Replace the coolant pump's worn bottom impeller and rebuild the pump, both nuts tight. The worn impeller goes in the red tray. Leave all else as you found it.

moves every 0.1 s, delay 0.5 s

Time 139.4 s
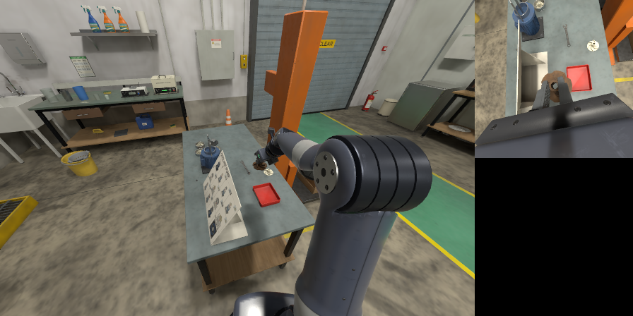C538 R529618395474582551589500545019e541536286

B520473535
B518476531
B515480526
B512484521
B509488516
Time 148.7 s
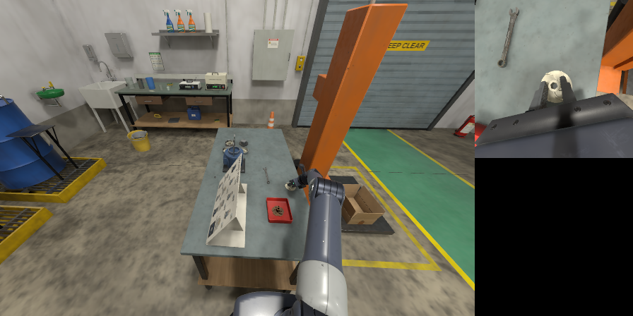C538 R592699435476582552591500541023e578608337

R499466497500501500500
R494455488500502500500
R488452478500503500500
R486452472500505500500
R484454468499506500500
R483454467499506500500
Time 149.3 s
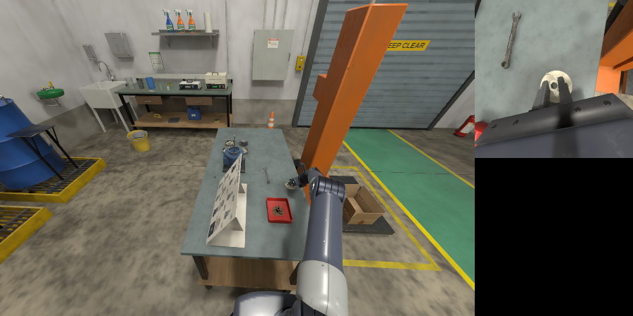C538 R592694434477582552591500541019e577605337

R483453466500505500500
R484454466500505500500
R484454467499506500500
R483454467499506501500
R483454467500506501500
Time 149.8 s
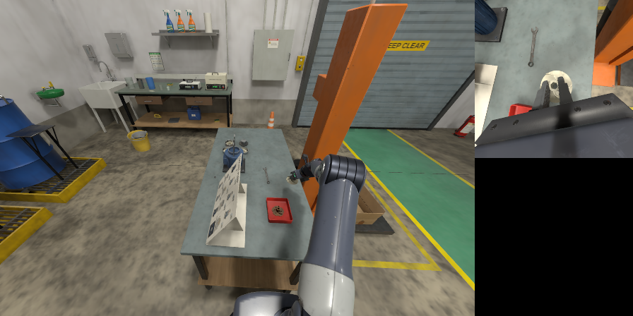C538 R586669421481582554594500533019e572575327

R484454467500506500500
R484454467500505500500
R485458470500505500500
R487463474499505500500
R490471480499504500500
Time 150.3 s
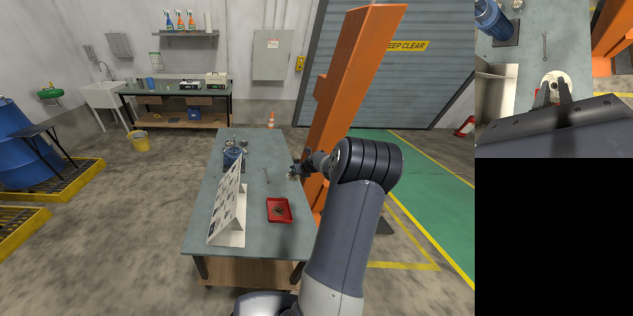C538 R577646405487582556597500523019e562550307

R493479485
R496489492
R499497498
hold
hold
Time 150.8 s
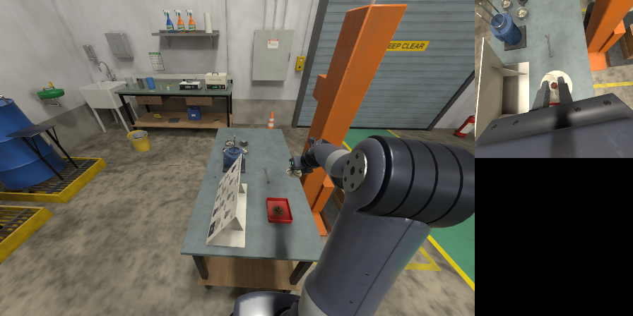C538 R569622387493582557599500512019e552536284

hold
B499502498
B496506493
B493510487
B490514482
B488518477
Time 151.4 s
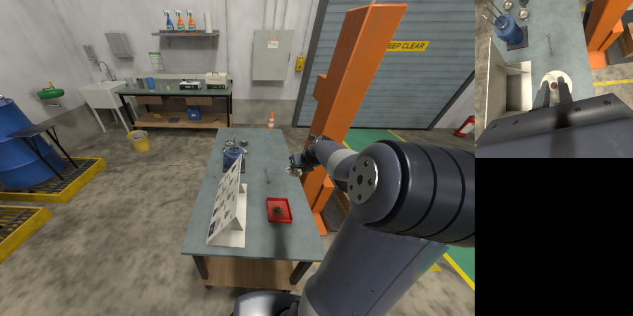C538 R567618384494582557599500511019e550534278

B485522472
B483527466
B481531462
B478534458
R500499499500501500500 B476537453
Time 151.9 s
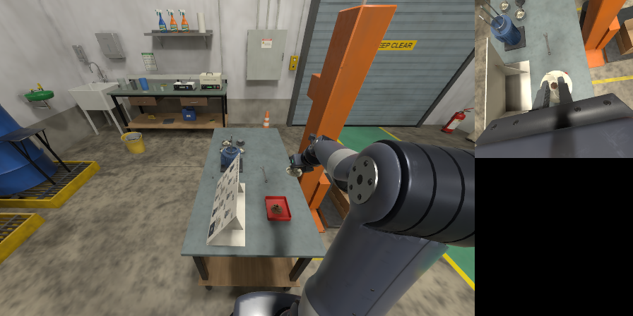C538 R567618384494582557599500511019e550534279

B475540450
B473544445
B470548441
B469549439
B468552436
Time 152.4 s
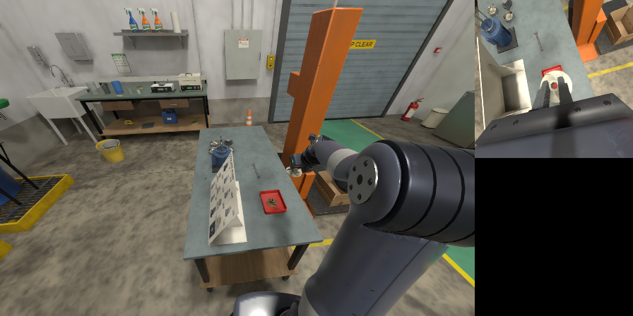C538 R567618384494582557599500511019e551534279

B467554433
B465557429
B465558429
B464561425
B464561425
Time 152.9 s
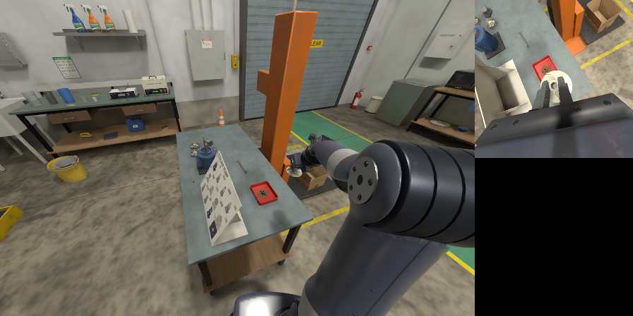C538 R567618384494582557599500510019e551534280

B462563423
B462563422
B462564421
B463562424
B463562424
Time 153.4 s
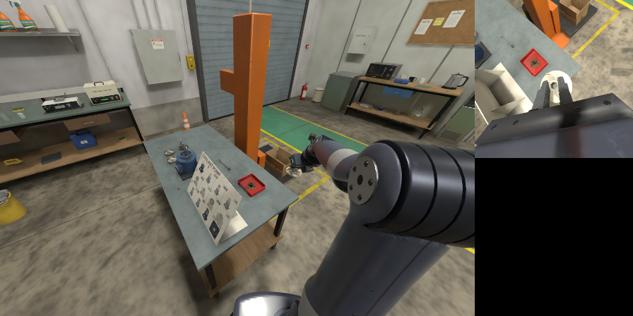C538 R567618384494582557599500510019e552534280

B463561424
B463561425
B464561425
B465559428
B465558429
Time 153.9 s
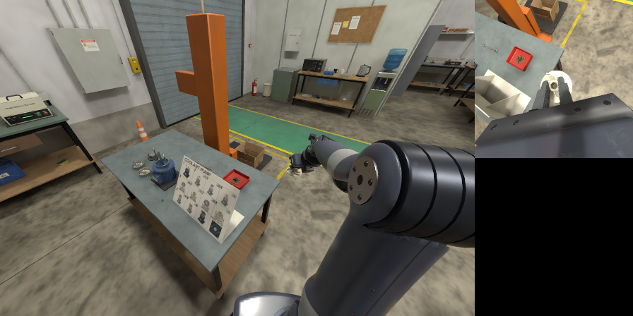C538 R567618384494582557599500510019e552534280

B467554433
B469551436
B469550438
B471546443
B472545444
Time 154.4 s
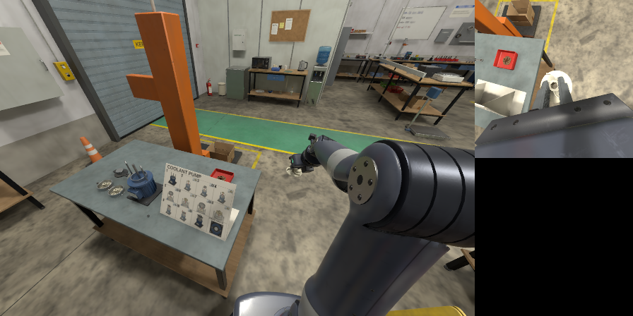C538 R567618384494582557599500510019e549534278

B474542448
R500500500 B477537454
B479533458
B480530462
B482526467
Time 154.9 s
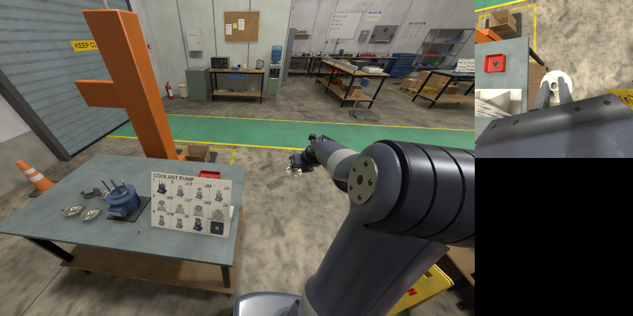C538 R567618384494582557599500510019e551534280

B485522472
B488519477
B491514482
B494510487
B496506493
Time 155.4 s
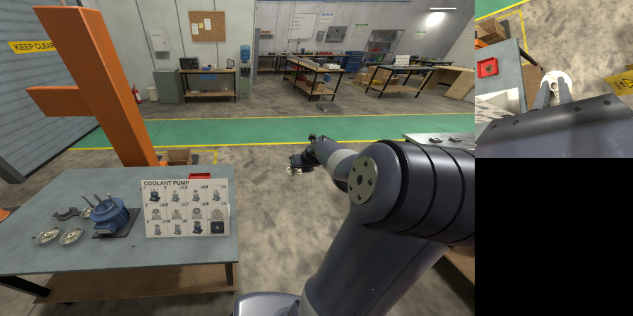C538 R567618384494582557599500510019e551534279

hold
B499503500
B499508500
B498514500
B497518500
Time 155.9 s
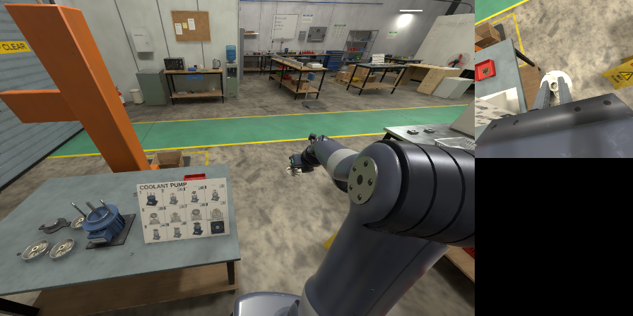C538 R567618384494582557599500510019e550534278

B496523500
B496528500
B495533499
B494537499
B494541500
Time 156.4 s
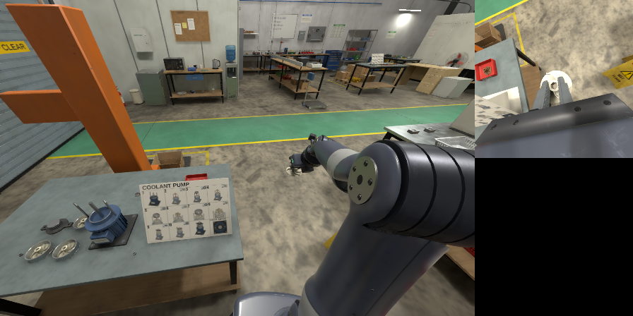C538 R567618384494582557599500510019e550534278

B493546500
B492550500
B491554500
B491556499
B491559499
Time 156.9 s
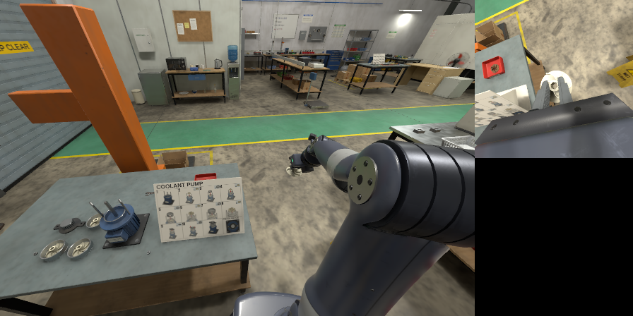C538 R567618384494582557599500510019e552534278

B491562500
B490564500
B489567499
B489568499
B489571500
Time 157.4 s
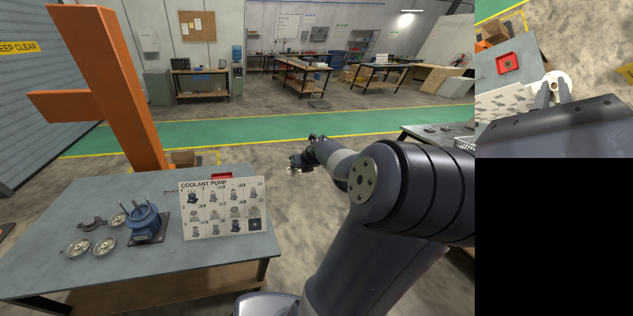C538 R567618384494582557599500510019e553534278

B489571500
B489572499
B489572499
B488574500
B488572500
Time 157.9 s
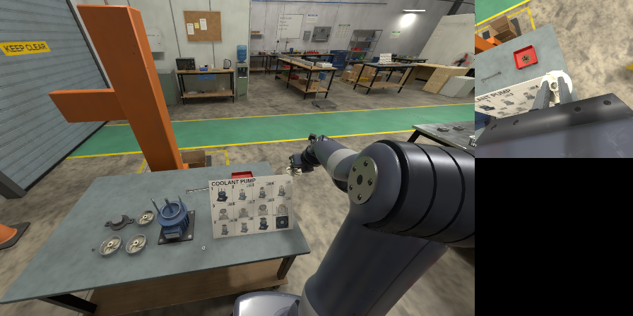C538 R567618384494582557599500510019e549534278

B489572499
B489570499
B489568500
B490567500
B490567499
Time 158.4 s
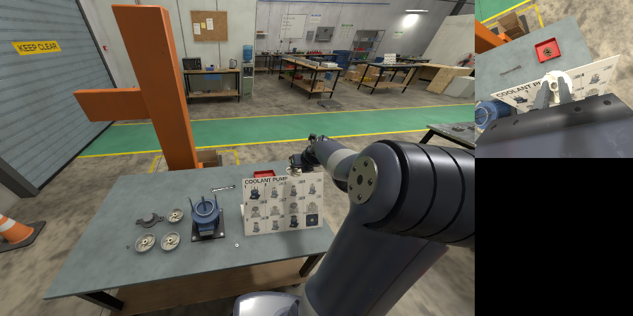C538 R567618384494582557599500510019e554534278

B490562499
B490560500
B491557500
B492553499
B492550499
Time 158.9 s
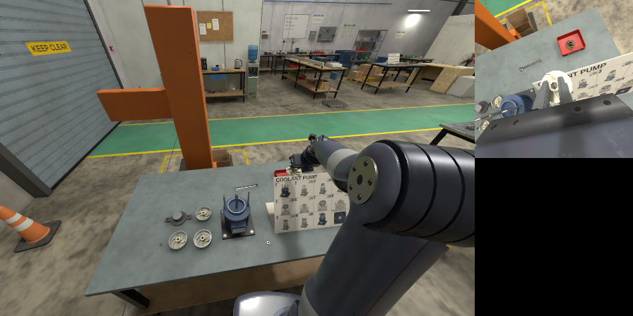C538 R567618384494582557599500510019e554534278

B492547500
B493542500
B494538500
B495534500
B496529500
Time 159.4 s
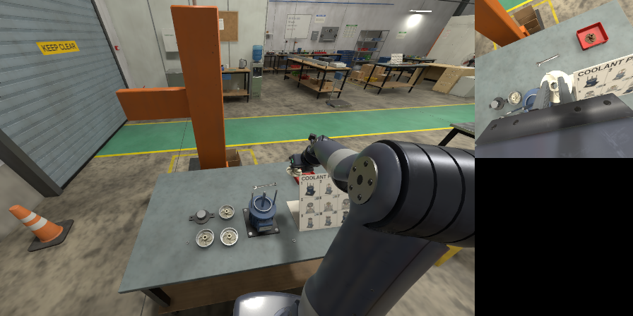C538 R567618384494582557599500510019e553534278

B496524500
B497519500
B498514500
B499509500
hold
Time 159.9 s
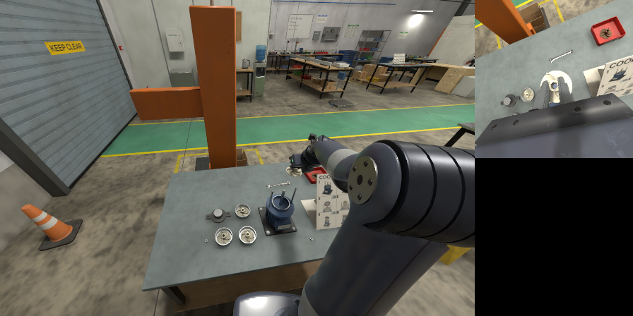C538 R567618384494582557599500510019e552534278

hold
hold
hold
hold
R499509490500499500500
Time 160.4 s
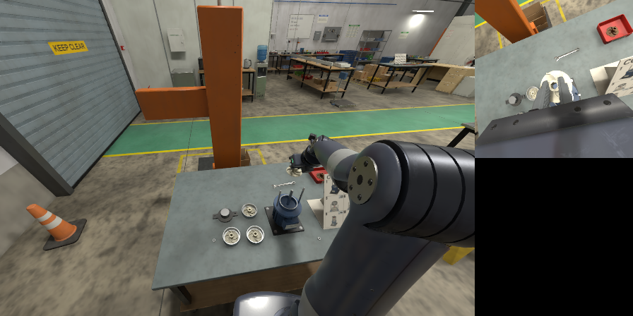C538 R567618384494582557599500510019e550534278

R499520481500497500500
R499527478501497500500
R499530480500497500500
R499527487
R500521494
R500512498
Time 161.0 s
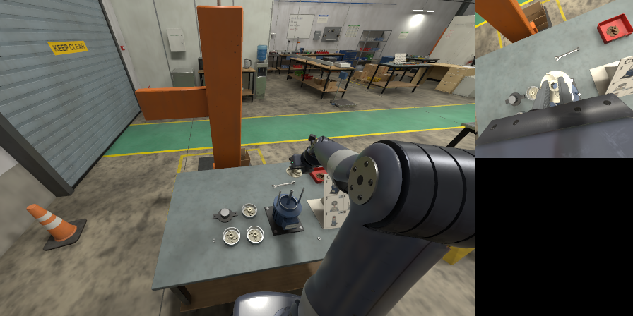C538 R567620383494582556599500511019e550534277

hold
hold
hold
hold
R501504498
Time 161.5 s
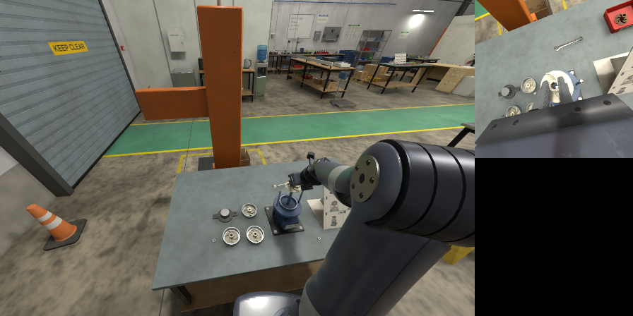C538 R566634375491582557599500515019e551534279

R501508498
R501510498
R500510499
R500511499
R500513499
R500518499
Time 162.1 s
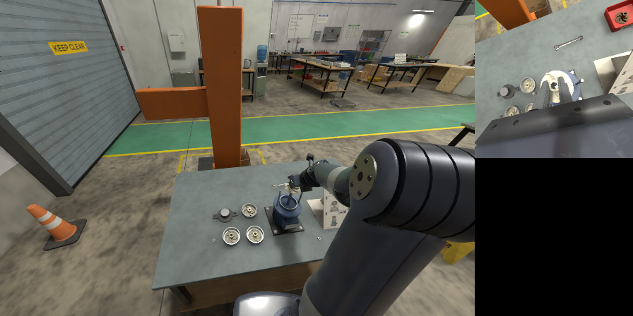C538 R566635375491582557599500515019e551534280

R501524499
R501526499
R500526498
R500526498
R500526498
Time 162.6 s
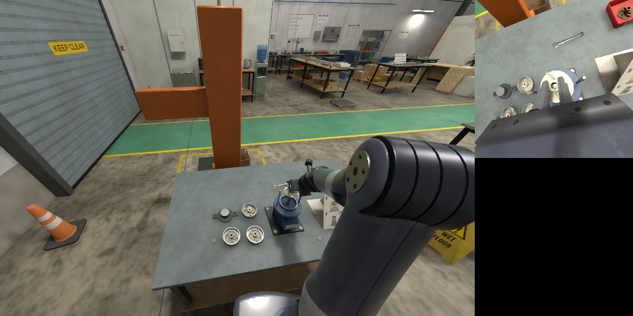C538 R566642375491582557599500515019e552536284

R501523497499500500500
R501518497
R501513497
R501509497
hold
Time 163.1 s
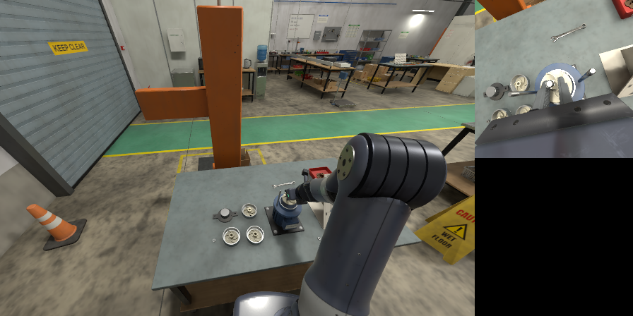C538 R566654375491582557599500515019e556540294

hold
hold
R501500497499500499517
hold
hold
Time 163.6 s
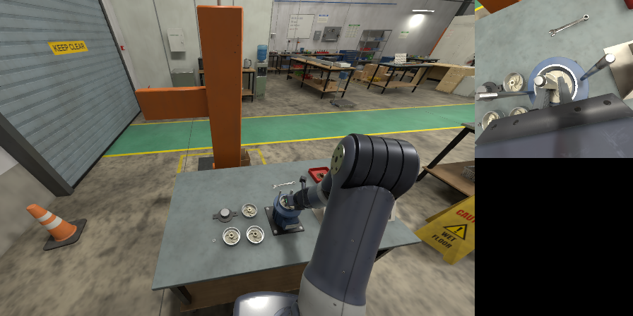C538 R566665375491582557599500516019e558545301

R500499499500500500500
hold
hold
R500493500
R500481500
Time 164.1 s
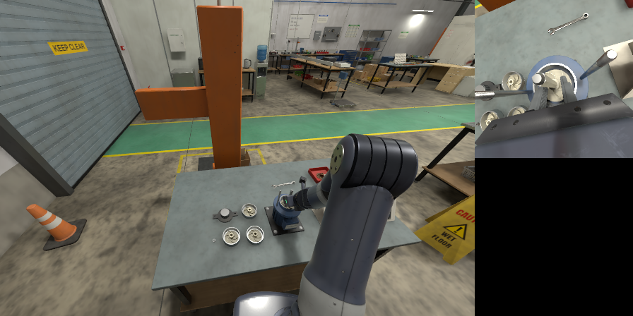C538 R567665375491582557599500515033e558545301

R500468500501500500500
R500459500
R500458500
R500461501
R500469500500500501500
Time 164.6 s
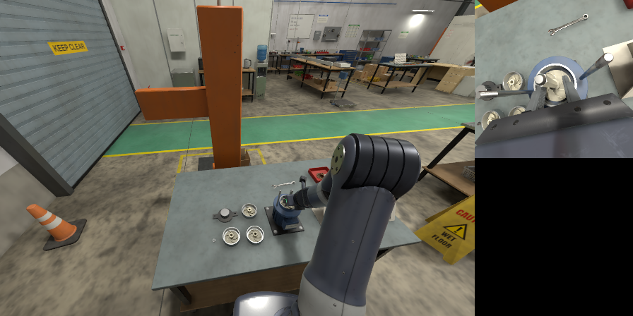C538 R566663375491582556599500516036e558544300

R500477500
R500486500
hold
hold
hold
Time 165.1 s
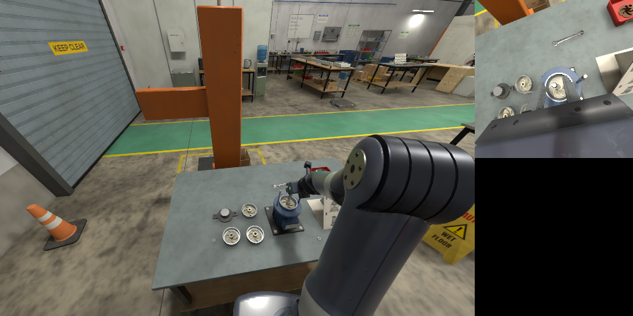C538 R566642375492582557599500515036e553536285

hold
hold
R497486495500499500540
R493478488499496500540
R483493474497492499540
R475517463495486498540
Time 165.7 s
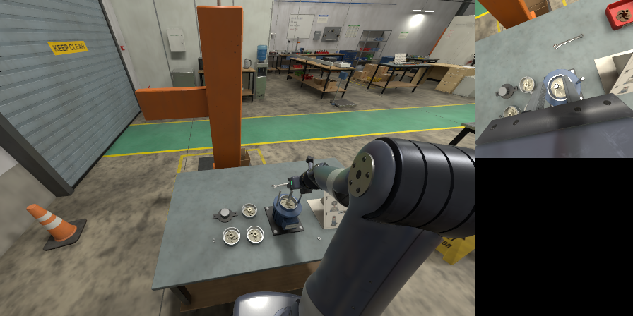C538 R566638375491582557599500515036e552535281

R469532461492480498540
R467538466490475497540
R467542473489470494540
R467545478489465492540
R468547483489462491539
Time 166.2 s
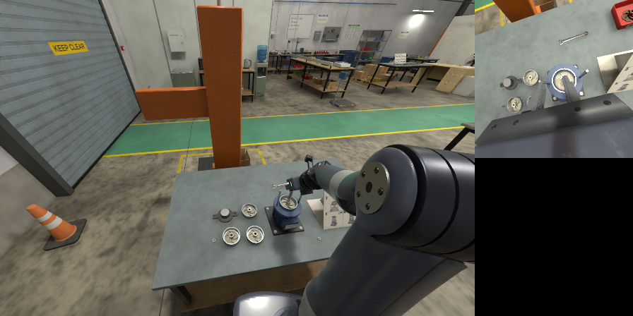C538 R561634367487584553597499524036e549533274

R470547488490462489500
R473545493493462487500
R474543496495461487500
R478539498496464487500
R481535500498469488500
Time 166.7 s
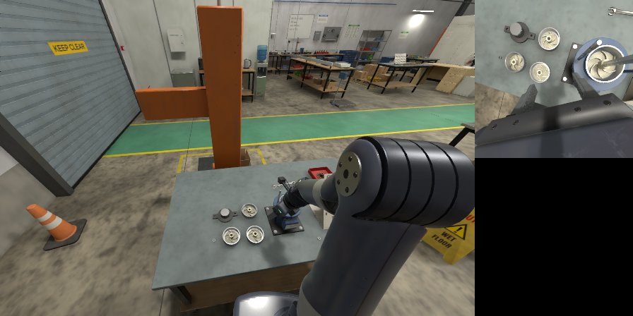C538 R543657351475594525569499572079e549535283

R485526501500476491500
R490518500501483494500
R495509499501491497500
hold
hold
